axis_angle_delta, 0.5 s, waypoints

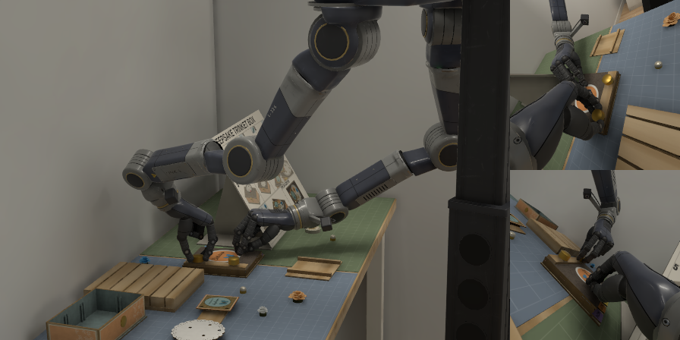R 460 39 26, 40 52 -75, 47 59 66, 0, tips 15 49 121, 25 52 126, 7 53 126, -10 41 61, -22 40 56. L 500 152 40, 1 1 -100, 45 89 1, 18, tips 15 -30 124, 24 -63 126, 6 -64 125, -10 -43 56, -22 -42 51. Base. Camera -708 1488 678, 60 -77 -24, -79 -61 -2

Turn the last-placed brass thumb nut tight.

right position: 0.0 -0.2 -1.0; rotation: -0.87 0.47 -0.13 1.2; thumb: 0.0 -0.2 0.1; index: -0.2 -0.7 -0.2; middle: -0.1 -0.7 -0.3; ring: 0.0 0.0 0.0; little: 0.0 0.0 0.0
left position: 0.1 0.1 0.1; rotation: 0.00 0.16 -0.99 3.9; gripper: 0.2; thumb: -0.2 -0.6 -0.2; index: -0.1 0.3 -0.1; middle: 0.0 0.4 -0.1; ring: 0.0 0.1 0.1; little: 0.1 0.1 0.0
base: 0.0 0.0 0.0
